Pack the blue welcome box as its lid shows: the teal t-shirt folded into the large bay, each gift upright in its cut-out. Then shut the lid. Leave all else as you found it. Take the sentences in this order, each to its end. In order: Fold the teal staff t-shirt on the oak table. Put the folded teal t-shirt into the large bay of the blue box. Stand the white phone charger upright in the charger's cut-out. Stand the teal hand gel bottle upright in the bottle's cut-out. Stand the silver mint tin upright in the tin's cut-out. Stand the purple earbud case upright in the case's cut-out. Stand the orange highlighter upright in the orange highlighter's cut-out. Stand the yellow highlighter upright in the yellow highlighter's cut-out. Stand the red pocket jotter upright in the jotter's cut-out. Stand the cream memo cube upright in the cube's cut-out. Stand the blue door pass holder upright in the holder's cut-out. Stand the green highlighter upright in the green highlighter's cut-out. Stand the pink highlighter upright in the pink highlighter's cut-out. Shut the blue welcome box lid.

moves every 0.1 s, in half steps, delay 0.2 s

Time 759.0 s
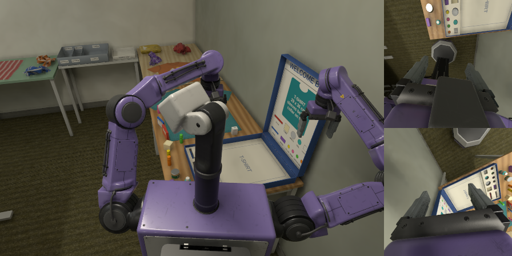C536 R611642435500600500400500504094e639629369 L517637457500600500600500496094e455595402

L497500500 B500500557
R497498500 B500500562
B500500566
B500500570
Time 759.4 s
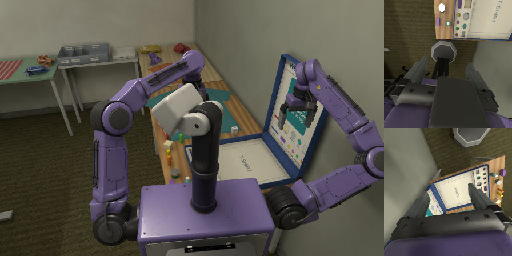C536 R595642450500600500401500488094e634629389 L499637457500600500599500512094e447595392

B500500573
B500500577
L497500499 B500500580
B500500583
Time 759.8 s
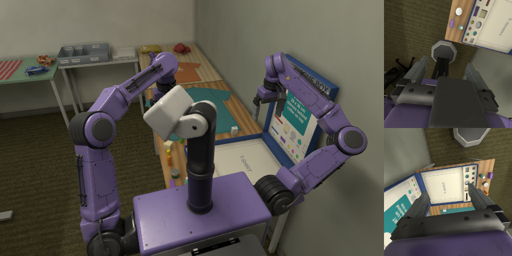C536 R571642465500600500406500467094e622629413 L476637452500600500594500533094e438595378

B500500585
R498500499 B500500587
B500500589
B500500590
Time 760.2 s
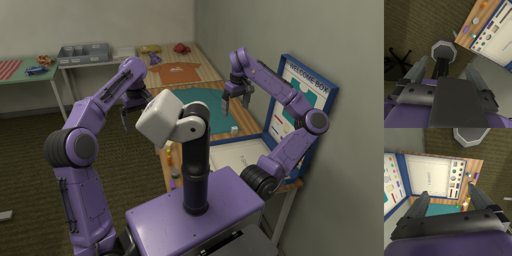C536 R540642476500600500416500445094e602629438 L450638440500600500584500555094e432595359

B500500591
B500500591
B500500590
B500500589
